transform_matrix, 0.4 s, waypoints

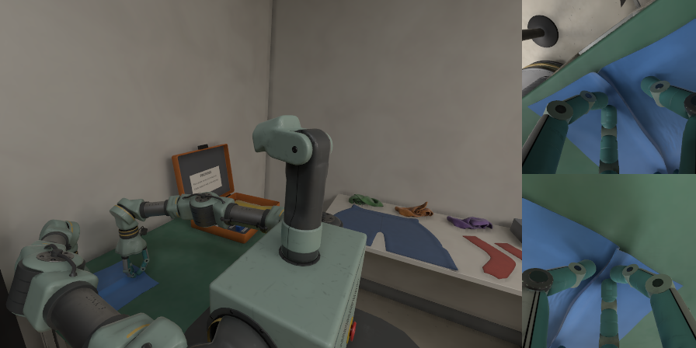R 656 -70 21, -3 0 -100, -100 3 3, 14, tips 0 -25 146, 9 5 147, -8 5 147. L 662 112 22, -3 0 -100, 100 -4 -3, 28, tips 0 46 147, 8 -5 147, -9 -5 146. Base. Camera -86 337 622, 48 -83 -28, -86 -51 4
right matrix: -0.035 -0.999 -0.034 0.656 -0.999 0.034 0.003 -0.070 -0.002 0.034 -0.999 0.021; gripper: 0.014; thumb: 0.000 -0.025 0.146; index: 0.009 0.005 0.147; middle: -0.008 0.005 0.147
left matrix: 0.040 0.999 -0.027 0.662 0.999 -0.040 0.003 0.112 0.002 -0.027 -1.000 0.022; gripper: 0.028; thumb: 0.000 0.046 0.147; index: 0.008 -0.005 0.147; middle: -0.009 -0.005 0.146
base: 0.000 0.000 0.000

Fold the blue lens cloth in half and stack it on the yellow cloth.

right matrix: -0.035 -0.999 -0.034 0.656 -0.999 0.035 0.003 -0.070 -0.002 0.034 -0.999 0.021; gripper: 0.020; thumb: 0.000 -0.035 0.147; middle: -0.009 0.005 0.147
